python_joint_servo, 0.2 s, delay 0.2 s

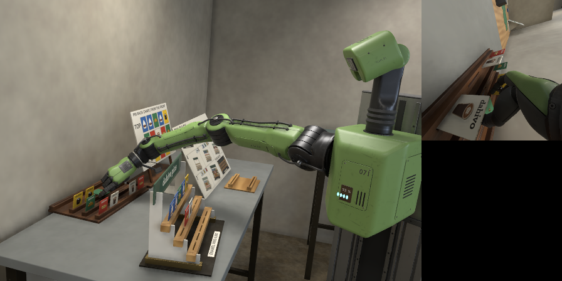R joints -37 91 43 36 43, 383 -792 38, 31 -59 -75, 88 47 0, 30, tips 20 14 125, 20 85 125, 5 35 76, -9 33 67. Torso joints 567. Base. Camera 949 390 552, -65 -72 -23, -75 65 7
arm.servo_j([-0.654, 1.585, 0.752, 0.633, 0.747])
arm.gripper.move(0.030)
arm.move_thumb(0.020, 0.014, 0.125)
arm.move_index(0.020, 0.085, 0.125)
arm.move_middle(0.005, 0.035, 0.076)
arm.move_ring(-0.009, 0.033, 0.067)
torso.move(0.567)
base.move(0.000, 0.000, 0.000)

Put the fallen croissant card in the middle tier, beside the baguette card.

arm.servo_j([-0.720, 1.642, 0.686, 0.778, 0.876])
arm.gripper.move(0.029)
arm.move_index(0.021, 0.082, 0.125)
arm.move_middle(0.005, 0.034, 0.077)
arm.move_ring(-0.009, 0.032, 0.067)
